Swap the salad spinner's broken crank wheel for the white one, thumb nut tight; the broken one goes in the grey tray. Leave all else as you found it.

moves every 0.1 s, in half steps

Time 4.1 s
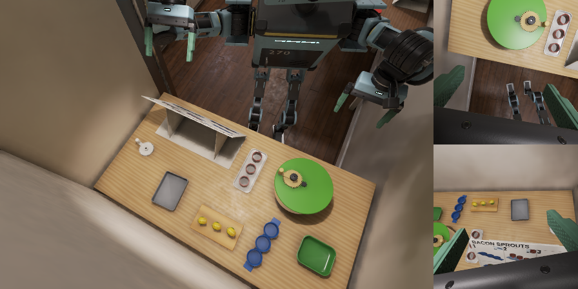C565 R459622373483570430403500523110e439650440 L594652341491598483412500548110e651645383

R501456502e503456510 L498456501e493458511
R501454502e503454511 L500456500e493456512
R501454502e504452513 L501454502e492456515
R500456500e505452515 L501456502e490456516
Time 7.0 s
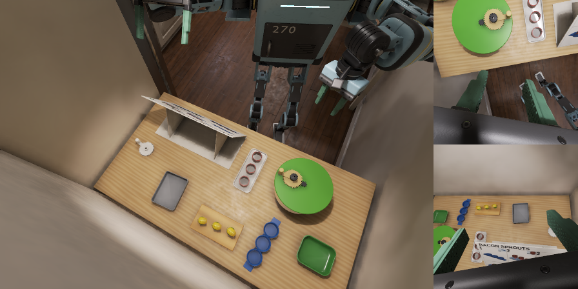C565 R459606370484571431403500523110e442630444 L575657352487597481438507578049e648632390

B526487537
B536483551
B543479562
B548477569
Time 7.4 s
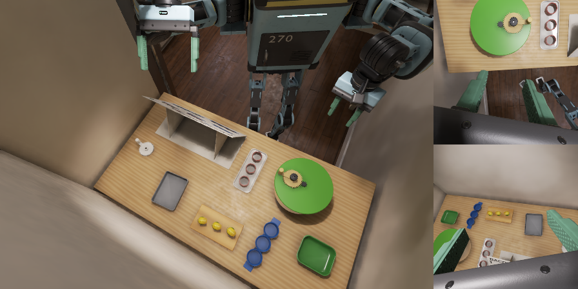C565 R468607342494571430400500509110e440630413 L585657340490597480427507568049e652632388

L502498499500502500500 B551477572
B550477572
B547478568
B542481560
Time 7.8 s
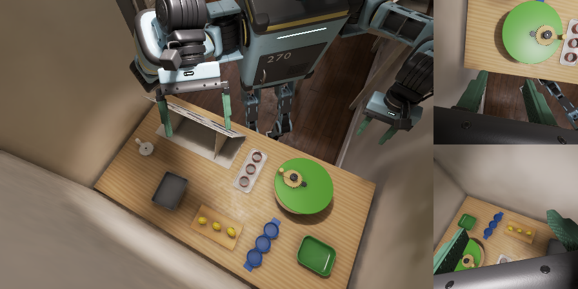C565 R488607301509571430401500487110e446630366 L603657324495597478415507552049e659632386

B535484550
B525488537
B514493522
hold
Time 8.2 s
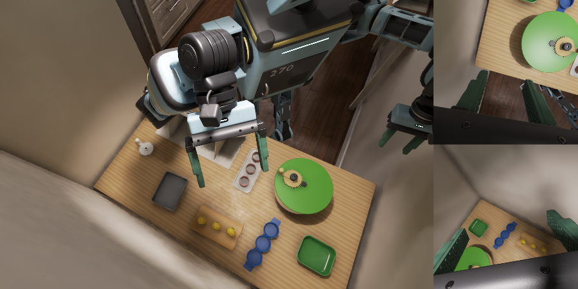C565 R503607281517571432403500476110e454630340 L615658317497597478410507542049e663632385

hold
hold
hold
hold
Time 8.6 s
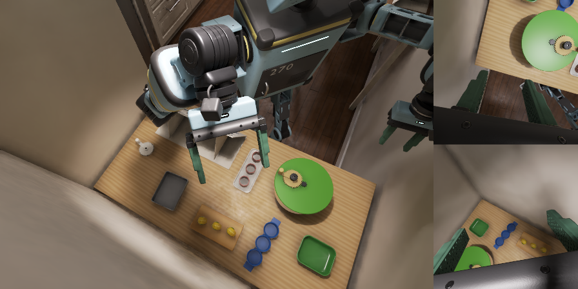C565 R503606283517571431403500476110e454630341 L615657319497597477410507542049e663632386

hold
hold
R499498504
hold
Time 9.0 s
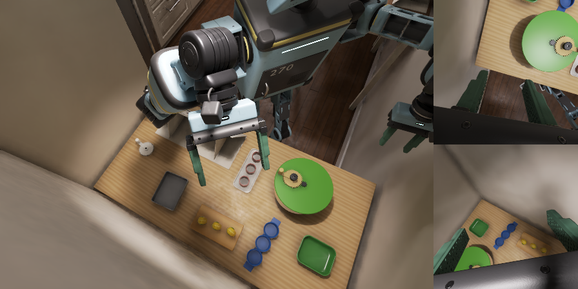C565 R503606282517571431403500476110e454630341 L615657318497597477410507542049e663632386

hold
L475520506495514497500
L450540513488528495500
L439548518486532494500
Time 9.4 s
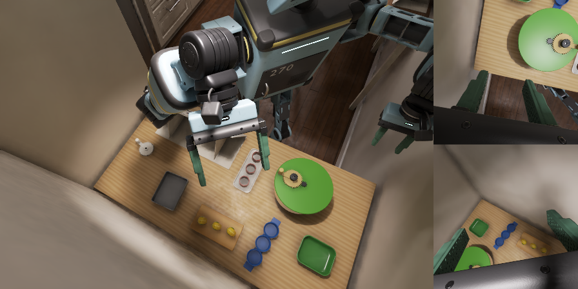C565 R503607282517571431403500476110e454630341 L610661320497597474414511551049e663634385

L439546518486534494500
L438550516486534494500
R500506500500500500460 L438550516486534494500
R504540505502496501460e474516512 L436548517486534494500
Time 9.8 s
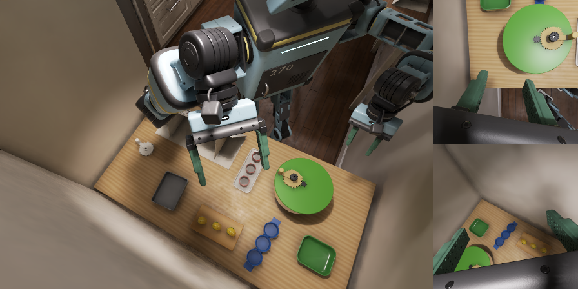C565 R503607282517571431403500476103e453630341 L596672323494593465430521568049e662640383

R507578508507490502460e458532519 L436548517486534494500
R505604511509488503461e451546523 L436548517486534494500
R508614512509488503500 L436548517486534494500
R510612514509488503500 L437548519486534494500
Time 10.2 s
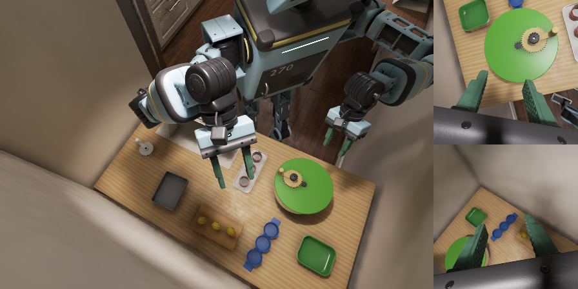C565 R504627285520574436405499469049e444639345 L583682327488589457451532581049e659646381

R511614516509486503500 L437550519486534494500e477518486
R508614514509486503500 L436548517486534494500
R507614515511486503500 L438550515489532493500
R508614514511486503500 L439560499501528489500
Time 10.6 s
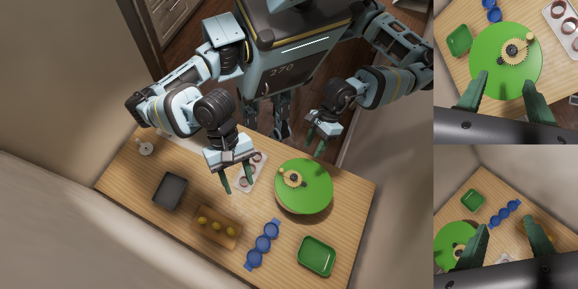C565 R506651288524579444409499459049e436648351 L569693331482586452474542587049e654650377

R508612514509488503500 L447564476513522488500
R508604512509488503500 L460560464523512487500
R507590508507490502500 L476546463524504489500
R504554507504494501500 L489524478515500493500
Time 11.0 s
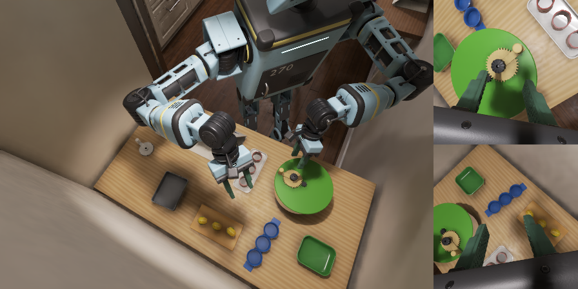C565 R508673291527583452412500452049e432653356 L560705324486593466487532594049e640654372

hold
R501498502
hold
hold
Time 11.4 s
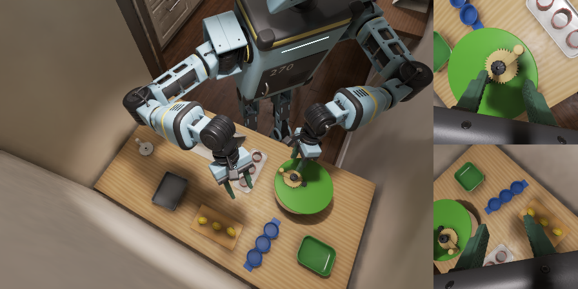C565 R508676292527584452413500451049e431654357 L560706324486594468487530594049e638655371

hold
L500512485515500493492
L503524474530500487500
L500530471535500485500
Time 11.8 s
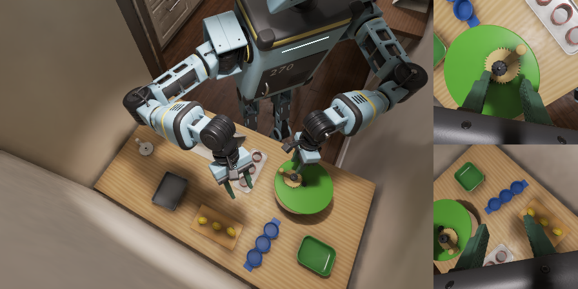C565 R508676292527584453413500451049e431654357 L560709321491597478488520597041e633655370

L500532473533500486500
L500536479526500488500
L502544485519500492500
L502546491509500495500
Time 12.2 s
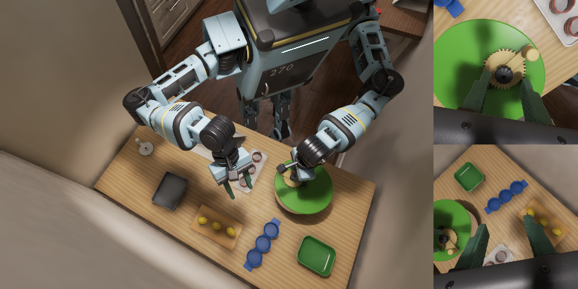C565 R508676291527584453413500451049e431654357 L560717316499600499489501599041e618659368

L501542496
L500528500
L500510500500500500500
hold
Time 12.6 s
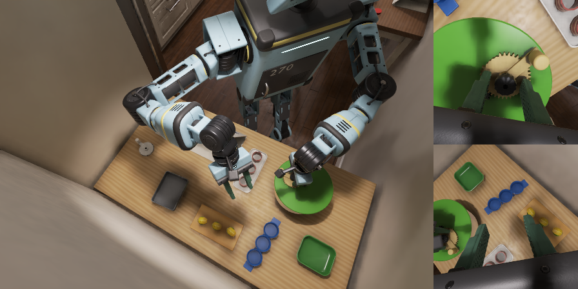C565 R508676291527584453413501451049e431654357 L560723316500600500489500599041e616662369

hold
L500500500500500500460
L500500500500500500460
L500500500500500500467
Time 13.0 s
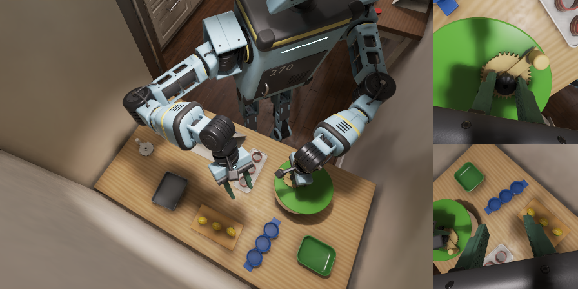C565 R508676291527584453413501451049e431654357 L560723316500600500489500599027e616662369

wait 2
L500504500
L500508500500498500500
L500510500500486500500
L500510500500470500500
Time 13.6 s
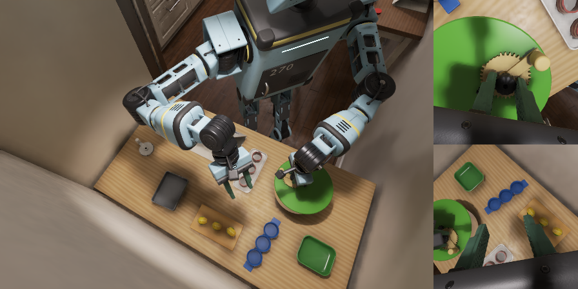C565 R508676292527584453413500451049e431654357 L560723316500600500483500598026e616662369

L500510500500452500500e504500499
L500510500500436500500e504500499
L500510500500418500500e502506499
L500510500500404500500e501508502
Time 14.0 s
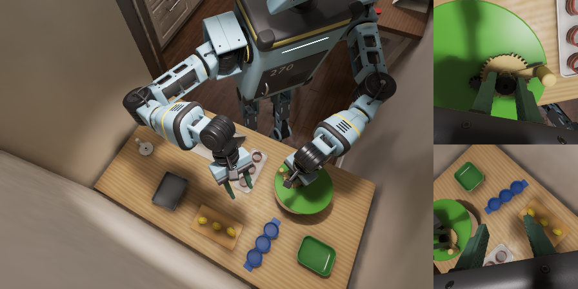C565 R508676292527584453413501451049e431654357 L560723316500600500437500577026e616662368

L500510500500396500500e501508502
L499508502500396500500e501508502
L499508502500394500500e500508500
L499508502500396500500e500506500
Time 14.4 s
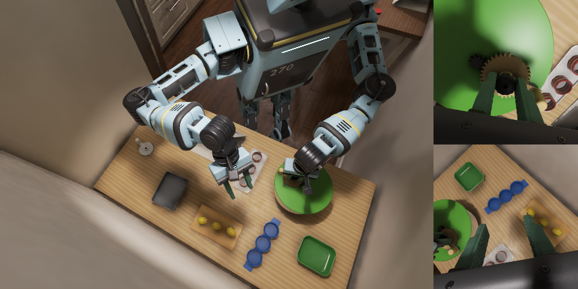C565 R508676291527584453413501451049e431654357 L560723316500600500401500512026e616663369

L498508501500396500500e500506500
L498506501500396500500e500506500
L498506501500396500500
L498506501501396502500
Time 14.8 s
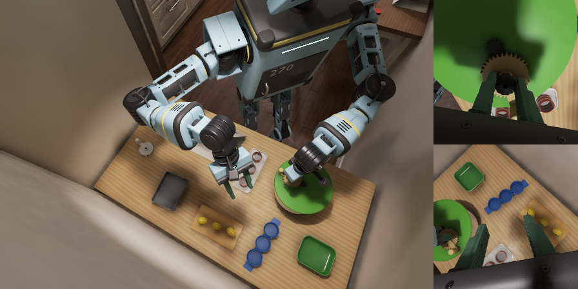C565 R508676292527584453413500451049e431654357 L561723316500600500420500440026e616663369

L498506501501396502500
L498504501500394500500e498502501
L498504501500394500500
L498504501501396502500
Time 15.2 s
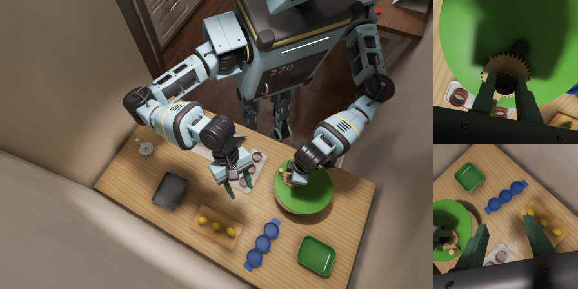C565 R508676291527584452413500451049e431654357 L560723316500600500484500401026e616664369

L498502501501396502500
L498502499500402500500e498502501
L499502498500438500500
hold
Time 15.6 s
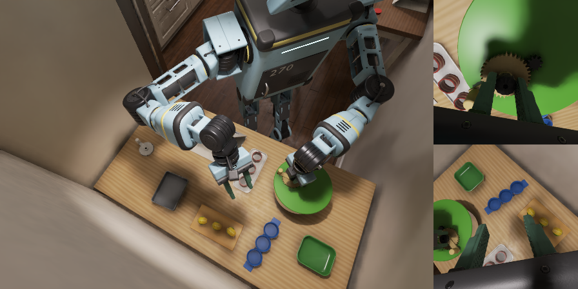C565 R508676291527584453413501451049e431654357 L560723316500600500539500408026e616665369

L500502500500496500500
hold
hold
L500502500500500500510
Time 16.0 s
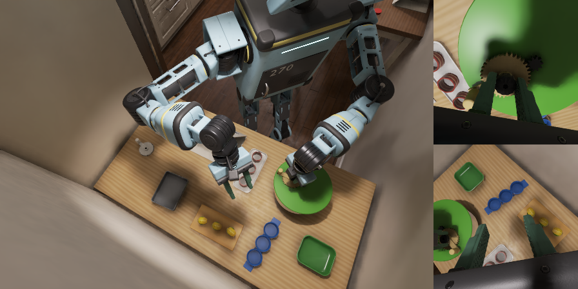C565 R508676291527584453413501451049e431654357 L560723316500600500539500408026e616665369

hold
hold
hold
L500500500500508500500
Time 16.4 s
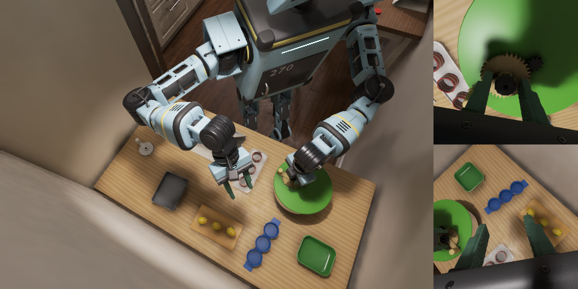C565 R508676291527584453413501451049e431654357 L560723316500600500539500408036e616665369

L500500500500544500500
L500500500500584500500
L500500500500604500500e500492500
L500500500500606500500
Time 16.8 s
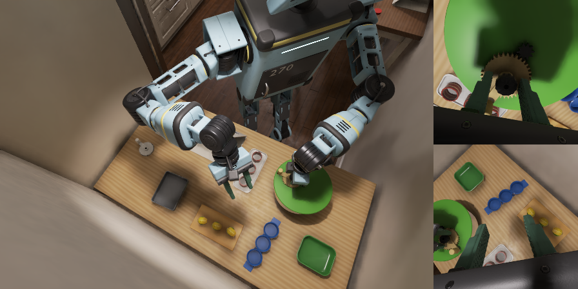C565 R508676291527584452413501451049e431654357 L560723316500600500479500402036e616665369

L500500500500606500500
L500502500502606499500
L500500500500606500500e499492498
L500500500501608502500
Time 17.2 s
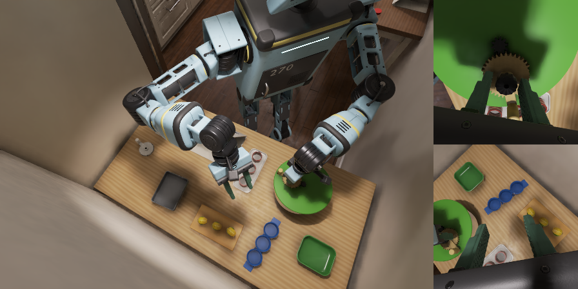C565 R508676291527584453413501451049e431654357 L560723316500600500416500446036e616664369

L500500500500608500500
L500500500500606500500
L500500500500606500500e499494498
L500500500500606500500
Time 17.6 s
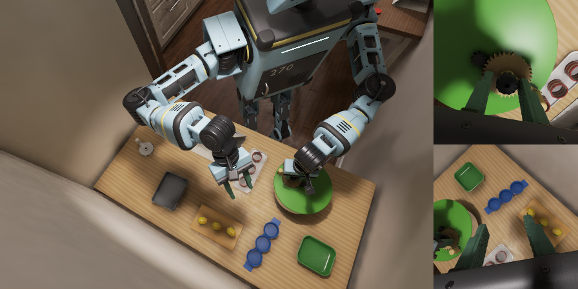C565 R508676291527584453413501451049e431654357 L560723316500600500402500522036e616663369

L500500500500608500500
L500500500500608500500
L500500500500606500500e500494500
L500500500498606501500
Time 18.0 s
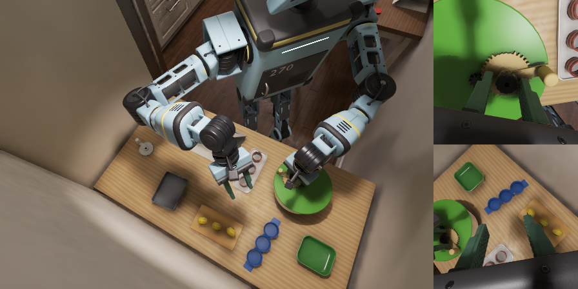C565 R508676291527584453413501451049e431654357 L560723316500600500447500585036e616662368

L500500500498608501500
L500500500500606500500
L500500500500606500500e498492499
L500500500500606500500
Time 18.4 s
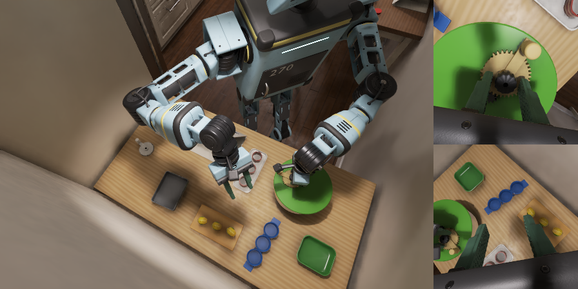C565 R508676291527584453413501451049e431654357 L560723316500600500523500597036e616662368

L500500500500606500500
L500500500500608500500
L500500500498608501500e500496500
L500500500498606501500
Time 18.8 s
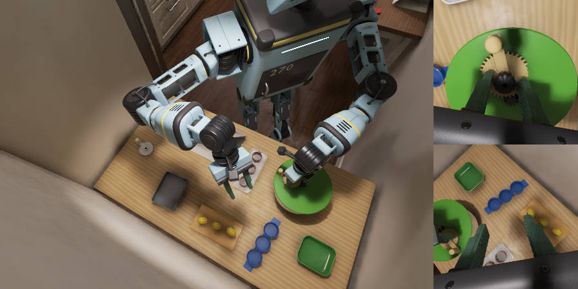C565 R508676291527584452413501451049e431654357 L560723316500600500586500552036e616661368

L500500500500606500500
L500502500500608500500
L500500500500608500500e501494498
L500500500500600500500
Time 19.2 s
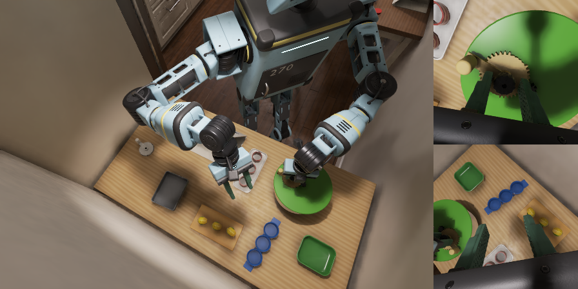C565 R508676291527584453413501451049e431654357 L560723316500600500599500485036e616661368

L500498500500562500500
L500498500498524501500
L500500500
L500502500500500500463
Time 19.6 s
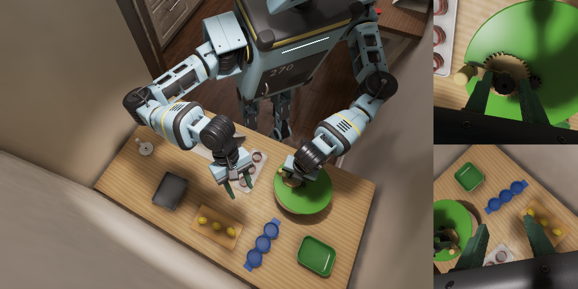C565 R508676291527584453413501451049e431654357 L560723316500600500590500457036e617661368

hold
hold
L500500500
hold
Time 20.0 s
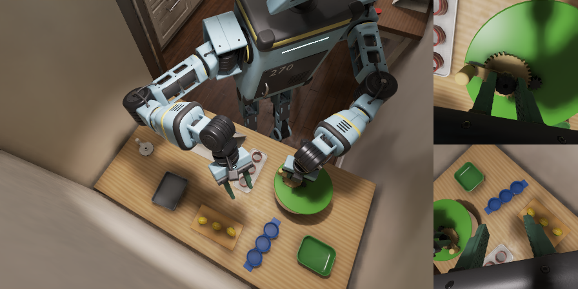C565 R508676291527584453413501451049e431654357 L560723316500600500591500458026e616661368

hold
L500500500500456500500
L500500500500412500500
L500500500500394500500e498498501
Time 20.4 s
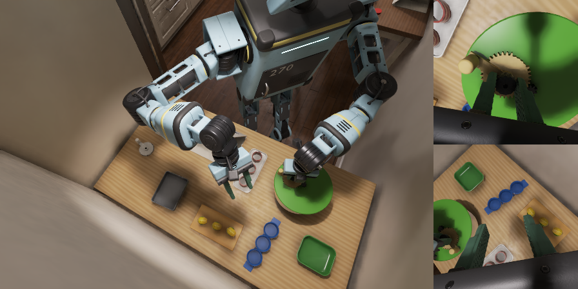C565 R508676291527584453413501451049e431654357 L560723316500600500600500498026e616661368

L500500500500392500500
L500500500500392500500
L500500500502394499500e499500498
L500500500502394499500
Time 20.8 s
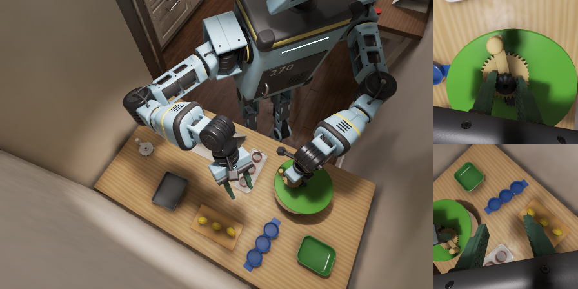C565 R508676291527584453413501451049e431654357 L560723316500600500572500569026e616661368

L500500500500392500500
L501500502500392500500e501500502
L501500502502394499500
L500500500501394502500
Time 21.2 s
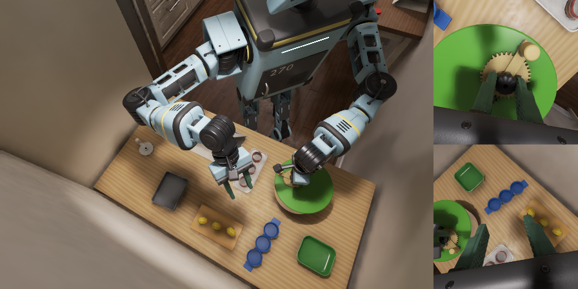C565 R508676291527584452413501451049e431654357 L560723316500600500501500600026e616661368

L500500500500394500500
L500500500502392499500e500500500
L500500500500392500500
L500500500500394500500
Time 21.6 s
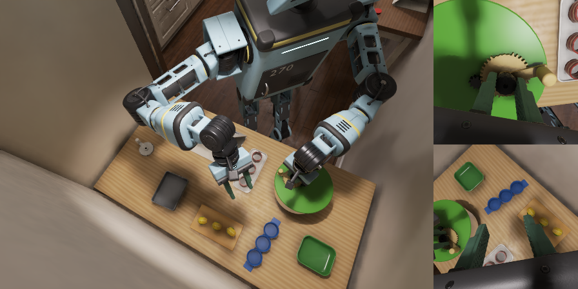C565 R508676291527584453413501451049e431654357 L560723316500600500429500571026e616662368

L500500500501394502500e501500502
L500500500501394502500
L500502500501392502500
L501502502502392499500
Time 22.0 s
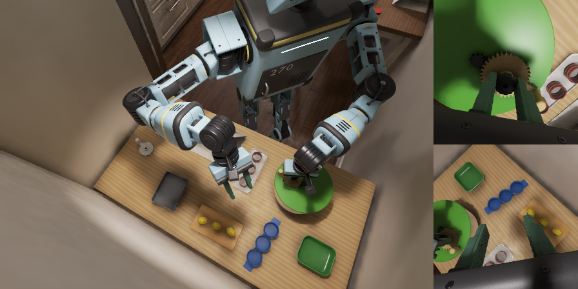C565 R508676291527584453413501451049e431654357 L560723316500600500400500499026e616663369

L499502502501394502500e502502499
L498502501501394502500
L498502501501394502500
L498502501500392500500
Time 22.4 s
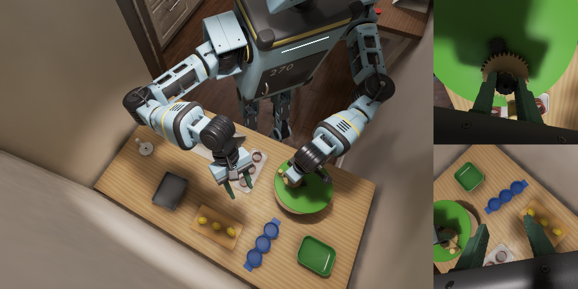C565 R508676291527584453413501451049e431654357 L560722316500600500423500436026e616663369

L498502501501394502500e502502499
L498502501501394502500
L500502500500394500500
L500502500500392500500
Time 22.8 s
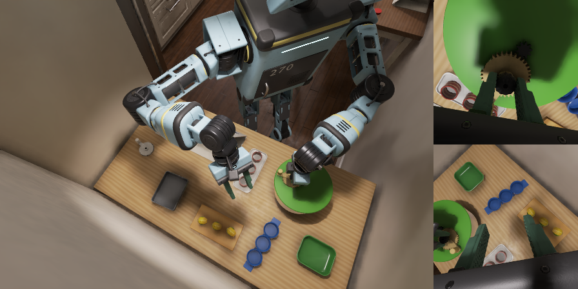C565 R508676291527584453413501451049e431654357 L560722316500600500491500400026e616664369

L500502500500400500500e502502499
L500502500500438500500
L499502498500478500500
hold
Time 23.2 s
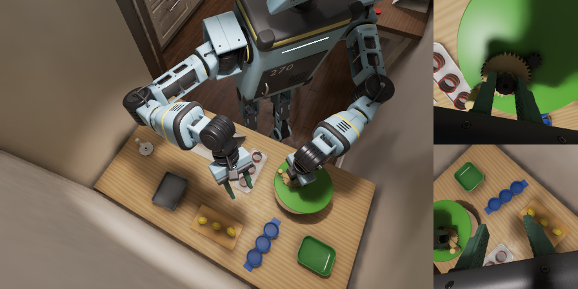C565 R508676291527584453413501451049e431654357 L560722316500600500538500408026e616665369

hold
L500502500500500500511
hold
hold
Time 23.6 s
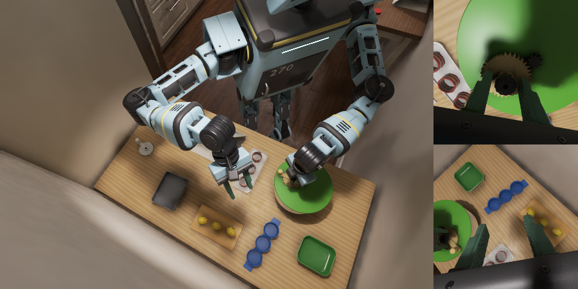C565 R508676291527584453413501451049e431654357 L560723316500600500539500408037e616665369

hold
L500498500500506500500
L500500500500540500500
L500500500500580500500
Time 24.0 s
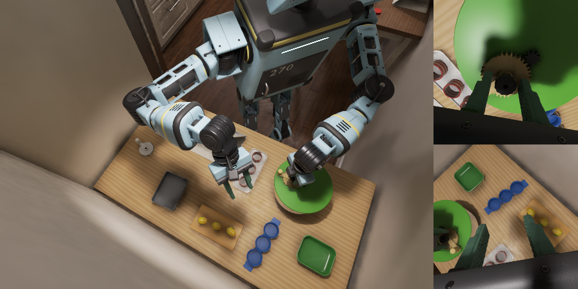C565 R508676291527584453413501451049e431654357 L560723316500600500527500404037e616665369

L500500500500602500500
L500500500500606500500e502492499
L500500500500606500500
L500500500501606502500
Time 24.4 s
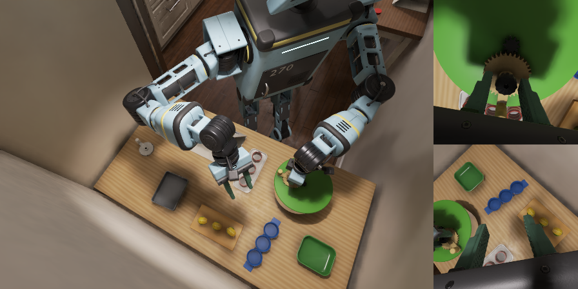C565 R508676291527584453413501451049e431654357 L560723316500600500453500412037e616664369

L500500500500608500500
L500500500500608500500e500492500
L500500500500606500500
L500500500500606500500
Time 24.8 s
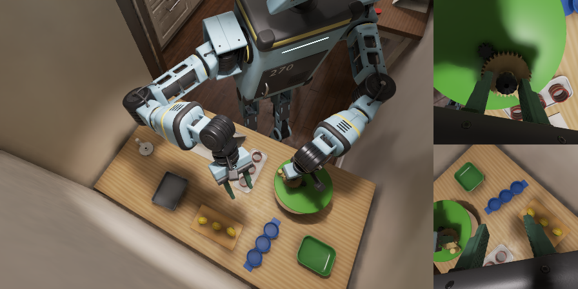C565 R508676291527584452413501451049e431654357 L560723316500600500402500481037e616663369

L500502500500606500500
L500500500500606500500e500492500
L500500500500606500500
L500498500500606500500
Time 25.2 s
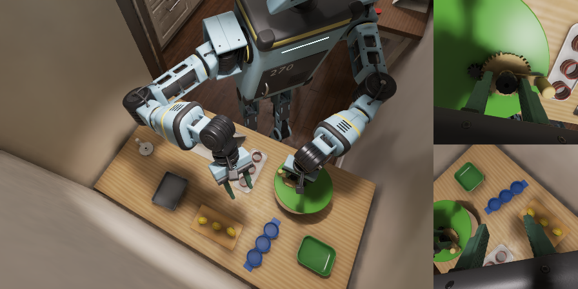C565 R508676291527584453413501451049e431654357 L560723316500600500417500556037e616662368

L500502500500606500500
L500500500500608500500e502494499
L500500500500606500500
L500500500500606500500
